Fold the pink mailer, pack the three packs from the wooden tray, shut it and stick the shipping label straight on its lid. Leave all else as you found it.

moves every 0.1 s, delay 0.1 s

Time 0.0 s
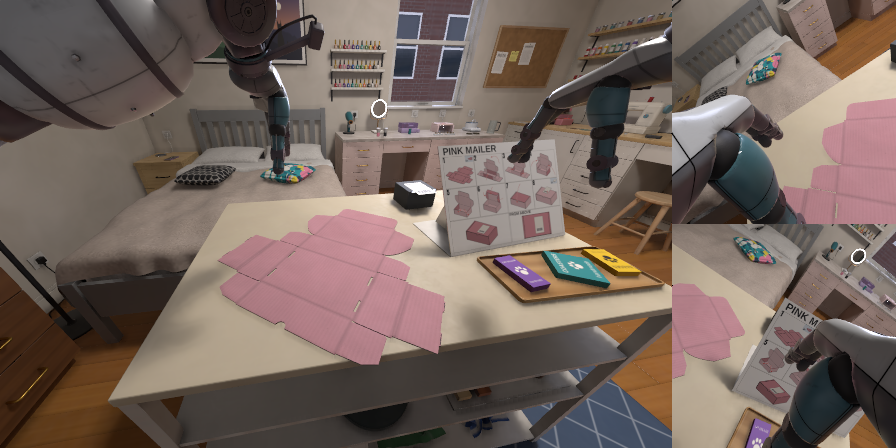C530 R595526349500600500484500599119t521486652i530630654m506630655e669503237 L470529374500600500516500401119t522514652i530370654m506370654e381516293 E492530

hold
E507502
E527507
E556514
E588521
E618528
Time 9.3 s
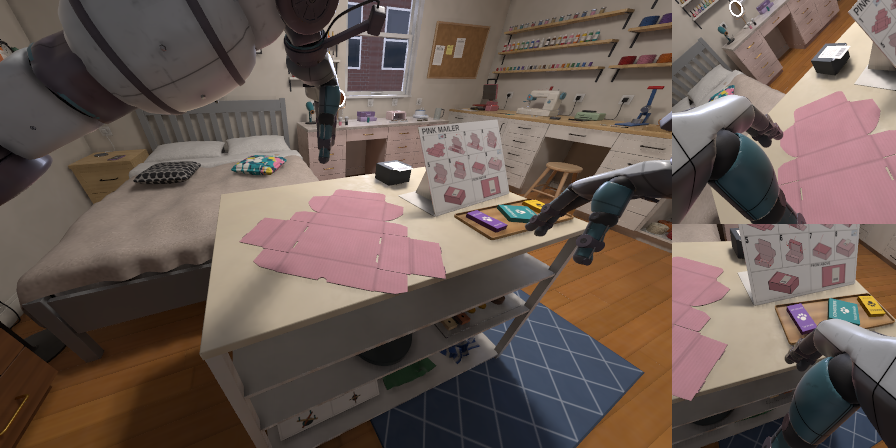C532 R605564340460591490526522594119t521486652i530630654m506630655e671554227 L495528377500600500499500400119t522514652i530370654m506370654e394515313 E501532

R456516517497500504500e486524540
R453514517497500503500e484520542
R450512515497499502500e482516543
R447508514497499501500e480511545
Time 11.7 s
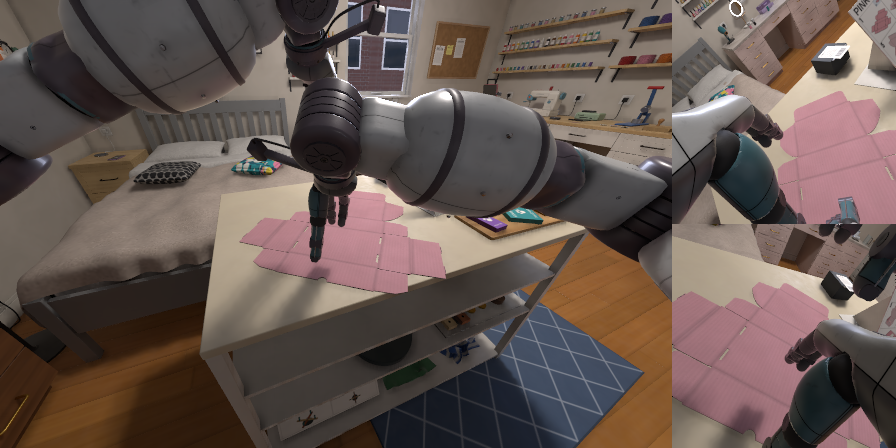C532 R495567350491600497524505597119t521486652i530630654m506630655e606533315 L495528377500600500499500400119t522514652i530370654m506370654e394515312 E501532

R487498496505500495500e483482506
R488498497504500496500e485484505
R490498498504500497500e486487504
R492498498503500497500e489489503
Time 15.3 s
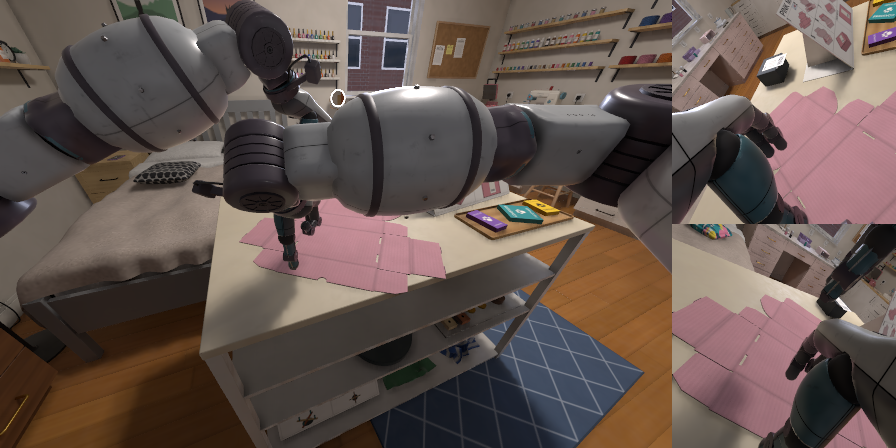C532 R482573349503599510524489596051t522504653i523597646m509554593e590515319 L487543383496600498448496414079t521492653i530393655m506393654e383529308 E501532

R496510502t500510493i501496495 L491519507499519500500t500492500i500504500m500505500
R496511502t502512484 L491520507499519500500t500498500i500504500m500504500
R495509502t502511481 L490519507499519501500t500498500m500502500
R495509501t501509490m500500499 L490518506499519501500i500503500
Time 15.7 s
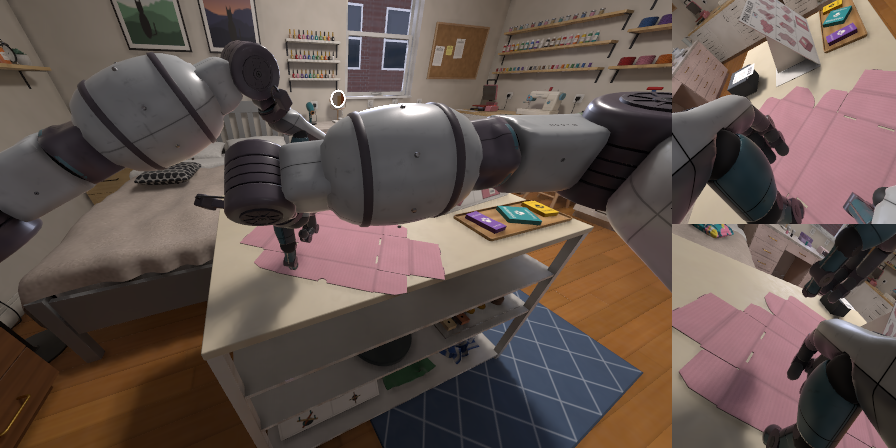C532 R480579350503599510524490596035t523518647i524591636m509554593e588517320 L483553386494600498427494432060t521482653i530402655m506402654e381537308 E501532

R496510500t500507501i501493498m500500497 L491519506498519501500t501492499i500507499m500504499
R498510501t500500498i500500499m500500499 L491519507498518501500t500499500i500501500m500501500
R499510501t500498500i500499500 L491519507499518502500i500499500
R500511500t500498495i499504501m500500502 L491519507499519502500
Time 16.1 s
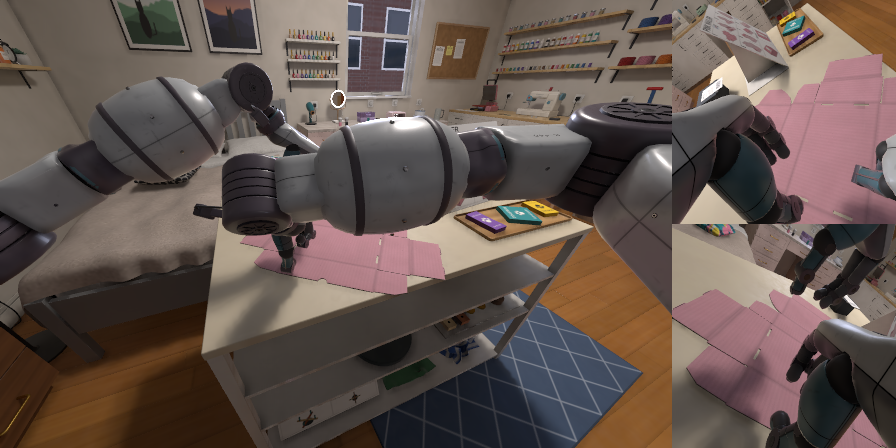C532 R479583350503599510524490596023t524527638i525587634m509554591e586520321 L479561388492600498411492455051t522477653i530407654m506405654e382543308 E501532

R500511499m500500501 L491519506499519501500i500498500m500499500
R500511500e500502501 L491519507499519501500
R500510501 L490519507499519502500e509506507
R500510500 L491520506498518502500e511505507
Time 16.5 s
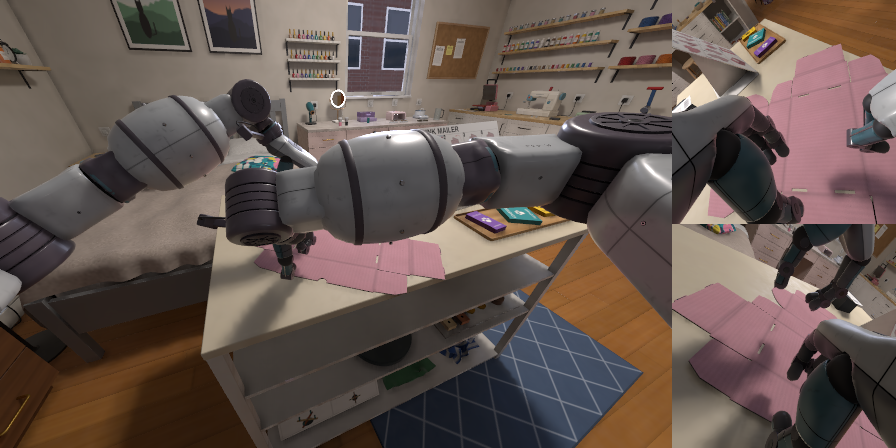C532 R478587350503599510524490596027t524525633i525591635m509554593e586521321 L475568391490600500402490481056t521480653i530404655m506404654e385547310 E501532

R500510500 L494521506499516501500e511506506
R500511500 L498528504499513501500e510510505
R500511500 L501534502499507501500
R500509500 L505535501
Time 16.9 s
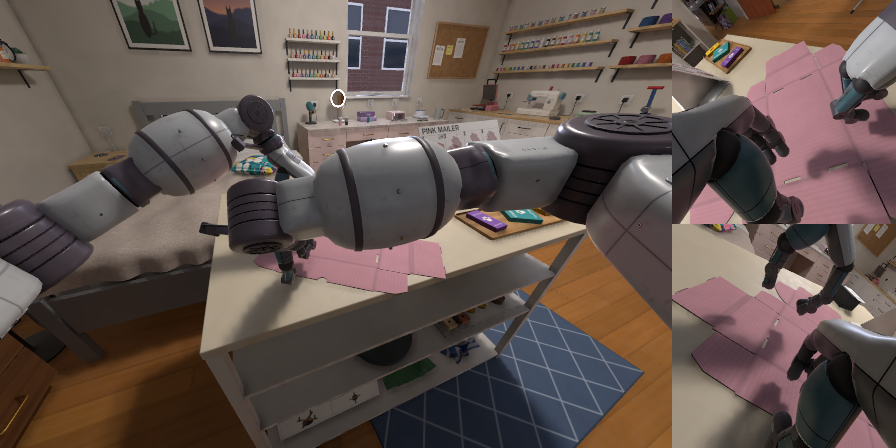C532 R478590350503599510524490596027t524525633i525591635m509554593e585523322 L472577393489599501401489505056t521480653i530404655m506404654e389550312 E501532

R500508500 L505530500
R500509500 L502522500
R500509500 L500518500
R500509500 L499519500
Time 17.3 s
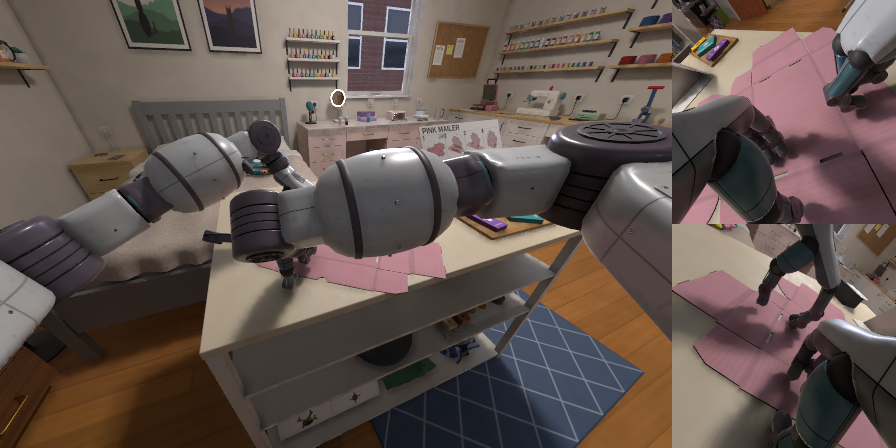C532 R478594350503599510524490596027t524525633i525591635m509554593e585525322 L474589393488599500401488507056t521480653i530405654m506404654e390556312 E501532

L498519500
R500505502 L497519501
L497518501500501503500i501496502
Rt501499501 L497518501i501495502m500498501
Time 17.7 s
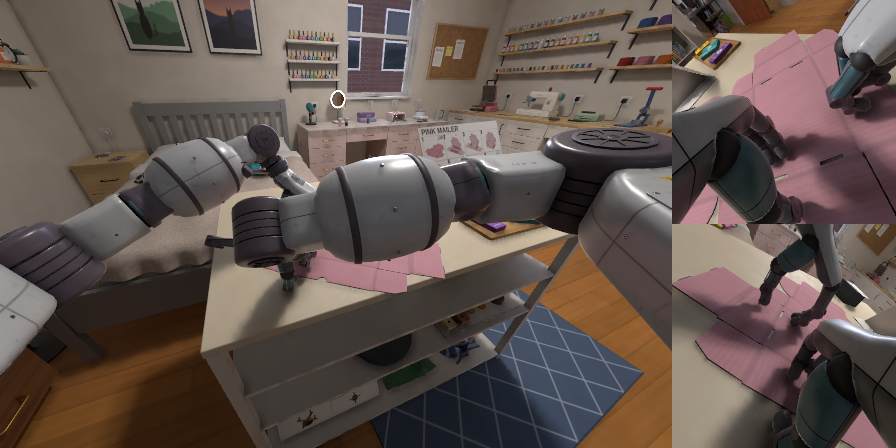C532 R478596350502599510524490596026t524526632i525591635m509554593e585527323 L474590394491600501401491507054t521480653i529407653m506405654e390558312 E501532

Rt501499502 Li501494502
Lm500498501
R501503506 L497518501500500505500i502493502
R501502509 Li502492502m500498501
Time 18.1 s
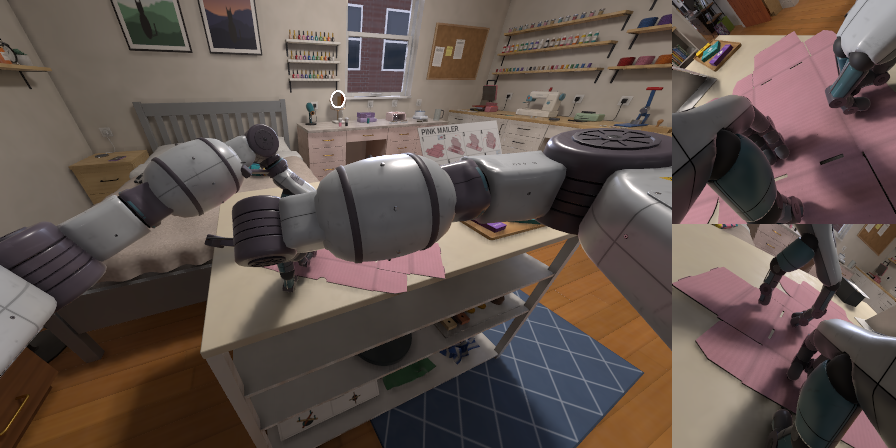C532 R478596350502599510524490597026t524526633i525591635m509554593e585527323 L474590394492600501401492507054t521480653i529407654m506404654e389558312 E501532

R501501511 L498519501i502492502
R502501512e500496499 L498519501i502492502
R502502512 Li502491502
R502502511
